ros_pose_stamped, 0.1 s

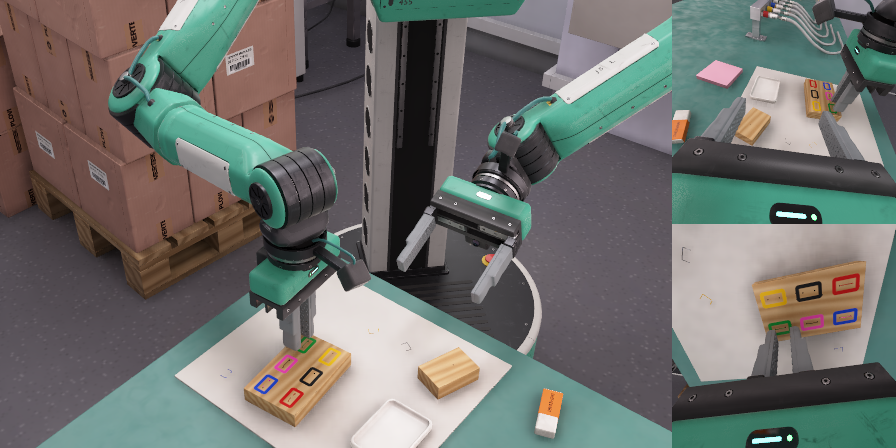R 676 -305 39, 0 0 -100, 74 -67 0, 15. L 672 -135 107, 69 -64 -34, -68 -74 0, 88. Camera 1404 -353 751, -79 10 -60, 13 99 0
right_pose: {position: {x: 0.6759, y: -0.3049, z: 0.0390}, orientation: {x: 0.914, y: 0.406, z: 0.001, w: 0.002}}
right_gripper: {position: 0.0152}
left_pose: {position: {x: 0.6715, y: -0.1350, z: 0.1066}, orientation: {x: 0.762, y: -0.296, z: 0.535, w: 0.211}}
left_gripper: {position: 0.0878}

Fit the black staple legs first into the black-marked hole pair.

right_pose: {position: {x: 0.6911, y: -0.3182, z: 0.0415}, orientation: {x: 0.912, y: 0.410, z: 0.001, w: 0.001}}
left_pose: {position: {x: 0.6715, y: -0.1349, z: 0.1067}, orientation: {x: 0.762, y: -0.296, z: 0.535, w: 0.211}}
